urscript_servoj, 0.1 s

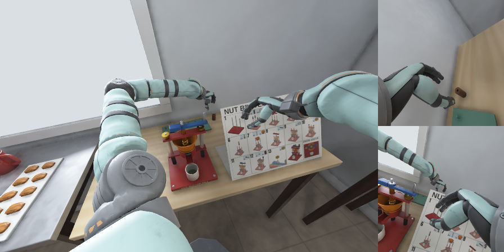R joints 99 16 -59 79 106 -58 48, 427 242 1109, -32 39 -86, 54 82 17, 26, tips 13 20 105, 20 59 105, 6 59 105. L joints 63 101 -69 93 78 -36 54, 550 547 988, 21 6 -98, -94 -26 -22, 48, tips 13 -9 105, 17 -70 105, 3 -69 105. Torso joints 231. Base. Head 55 35. Camera 118 75 1366, 39 67 -63, 81 -57 -11
servoj([1.7282, 0.2823, -1.0287, 1.3810, 1.8493, -1.0070, 0.8343]) # right
rq_move(172) # right
set_thumb([0.013, 0.020, 0.105]) # right
set_index([0.020, 0.059, 0.105]) # right
set_middle([0.006, 0.059, 0.105]) # right
servoj([1.0967, 1.7632, -1.2004, 1.6207, 1.3663, -0.6332, 0.9469]) # left
rq_move(105) # left
set_thumb([0.013, -0.009, 0.105]) # left
set_index([0.017, -0.070, 0.105]) # left
set_middle([0.003, -0.069, 0.105]) # left
set_torso([0.231])
set_base([0.000, 0.000, 0.0000])
set_head([0.9608, 0.6051])

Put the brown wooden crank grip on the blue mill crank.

servoj([1.7278, 0.2824, -1.0283, 1.3810, 1.8506, -1.0073, 0.8336]) # right
set_middle([0.006, 0.058, 0.105]) # right
servoj([1.0626, 1.6130, -1.2224, 1.3814, 1.5348, -0.4780, 0.5784]) # left
rq_move(115) # left
set_thumb([0.013, -0.010, 0.105]) # left
set_index([0.017, -0.069, 0.105]) # left
set_middle([0.003, -0.067, 0.105]) # left
set_base([0.000, 0.000, -0.0004])
